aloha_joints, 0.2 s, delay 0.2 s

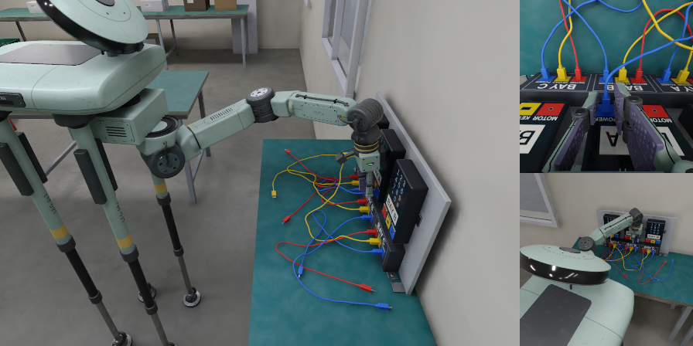R joints -43 103 81 79 -93 -93 -46, 852 29 158, 20 3 -98, -14 99 0, 21. Torso joints 619. Base. Camera 673 -767 777, -15 79 -59, 99 17 -2
[-0.751, 1.800, 1.418, 1.382, -1.625, -1.617, -0.794, 0.17, 0.619, 0.000, 0.000, 0.000]

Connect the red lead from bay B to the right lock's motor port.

[-0.882, 1.777, 1.313, 1.552, -1.707, -1.636, -0.357, 0.17, 0.619, 0.000, 0.000, 0.000]
